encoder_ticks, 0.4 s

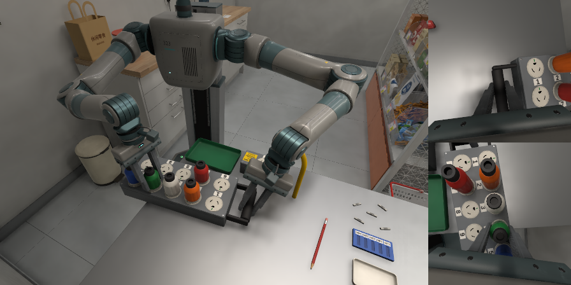R joints 77 4 -70 82 -107 97 2, 637 105 86, 6 16 -98, 94 -34 0, 47. L joints 81 70 -89 101 -86 63 29, 609 413 30, 23 -29 -93, -3 -96 29, 30. Torso joints 676. Camera 1000 440 646, -71 -24 -66, -31 95 -2
2923,2096,1255,2977,831,3146,2075,47,2968,2846,1037,3200,1067,2765,2376,30,676

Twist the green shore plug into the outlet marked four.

2921,2095,1254,2991,812,3156,2179,37,2968,2847,1038,3201,1067,2765,2369,0,676
